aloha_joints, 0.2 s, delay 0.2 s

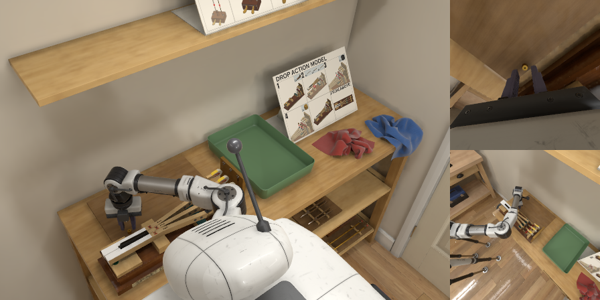R joints 50 93 -97 90 -86 83 69, 795 -57 899, -1 0 -100, -50 -87 0, 26. Torso joints 670. Base. Camera -117 219 2093, 59 -44 -68, -59 -81 1
[0.877, 1.628, -1.699, 1.563, -1.504, 1.449, 1.198, 0.24, 0.670, 0.000, 0.000, 0.000]

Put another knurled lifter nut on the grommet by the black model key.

[0.872, 1.595, -1.734, 1.559, -1.536, 1.414, 1.202, 0.24, 0.670, 0.000, 0.000, 0.000]
